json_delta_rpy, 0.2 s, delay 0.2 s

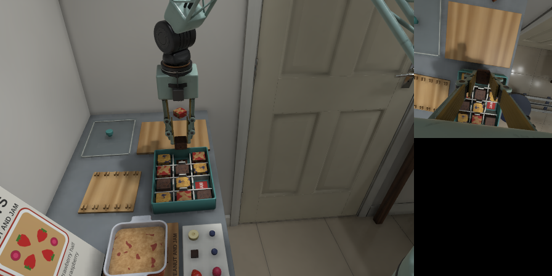R 551 -611 104, 1 -2 -100, -100 -2 -1, 42. Camera 534 184 677, -7 -80 -59, -100 9 0

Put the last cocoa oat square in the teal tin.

{"arm": {"position": {"x": -0.2, "y": 3.4, "z": -0.9}, "grip": 0.23}}
